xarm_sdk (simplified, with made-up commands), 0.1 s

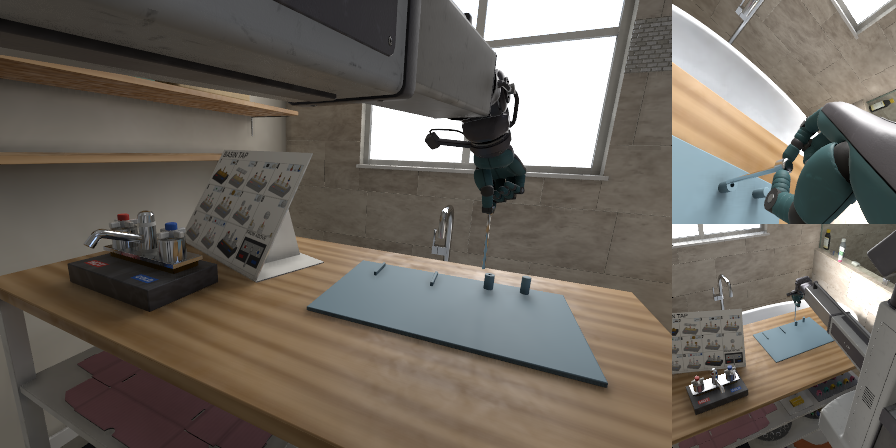R 883 -67 160, -2 -17 -99, 100 -9 0, 0, tips 18 35 104, 19 60 104, 7 32 74, -8 28 68, -17 30 60. Base. Camera 201 -141 273, 83 52 -22, 54 -84 3
arm.set_servo_cartesian([882.7, -66.6, 159.7, -179.8, 9.7, 85.0])
arm.set_gripper_position(0)
arm.move_thumb(17.6, 34.9, 104.2)
arm.move_index(18.9, 60.0, 104.1)
arm.move_middle(7.0, 32.0, 74.5)
arm.move_ring(-7.8, 28.2, 68.0)
arm.move_little(-16.7, 30.1, 59.8)
base.move(0.0, 0.0, 0.0)

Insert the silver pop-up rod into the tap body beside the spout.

arm.set_servo_cartesian([874.5, -41.7, 164.1, -179.8, 9.7, 85.0])
arm.move_thumb(17.9, 38.7, 102.5)
arm.move_index(19.0, 56.6, 102.5)
arm.move_middle(7.0, 32.0, 73.4)
arm.move_ring(-7.9, 28.3, 66.1)
arm.move_little(-16.3, 30.6, 59.8)
